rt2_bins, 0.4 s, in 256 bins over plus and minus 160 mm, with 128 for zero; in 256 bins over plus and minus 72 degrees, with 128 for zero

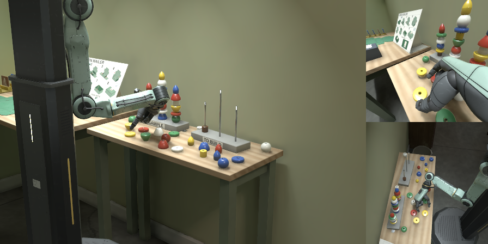R 405 12 65, -28 53 -80, 88 47 0, 50, tips 20 9 149, 20 103 150, 8 53 90, -13 48 80. Camera -1237 -1545 738, 76 59 -28, 61 -79 0

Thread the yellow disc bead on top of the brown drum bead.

0 126 132 119 128 128 128 151 128 131 128 128 126 128 128 128 128 128 128 128
